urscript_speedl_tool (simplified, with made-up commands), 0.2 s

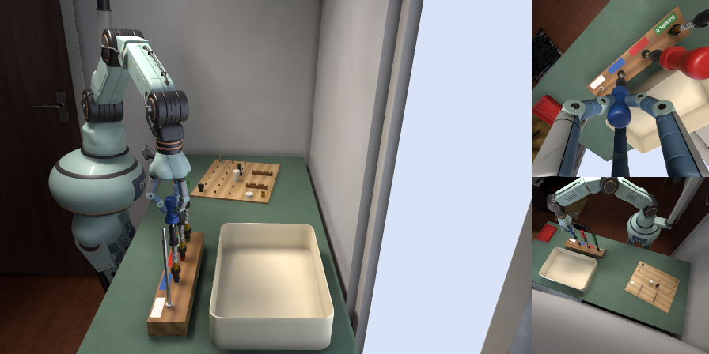R -217 496 906, -3 100 0, 93 3 37, 16, tips 0 -16 146, 13 7 145, -14 8 145. Base. Camera 776, 1 41 91, 100 -3 0

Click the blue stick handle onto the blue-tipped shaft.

speedl(in_tool([0.000, 0.000, 0.000, 0.00, 0.00, 0.00]), a=5)
rq_move(255)
set_thumb([0.000, -0.111, 0.068])
set_index([0.108, 0.082, 0.090])
set_middle([-0.103, 0.077, 0.078])
set_base([0.000, 0.000, 0.00])
